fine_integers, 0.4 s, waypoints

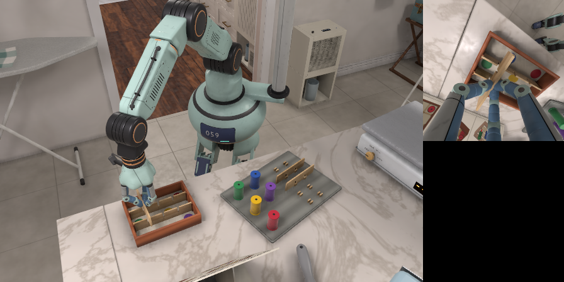R 579 -69 91, 4 4 -100, -66 75 0, 0, tips 0 -10 145, 5 4 145, -4 4 145. Base. Camera 1156 312 882, -72 -22 -65, -28 96 -2
57894,-6852,9130,-10931,28911,347,0,0,-952,14506,530,395,14470,-411,389,14518,0,0,0

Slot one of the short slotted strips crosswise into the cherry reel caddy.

57741,-6924,3886,-10893,29538,248,4194,0,2049,12281,-2937,-1625,10838,2939,-1750,10761,-18,0,1
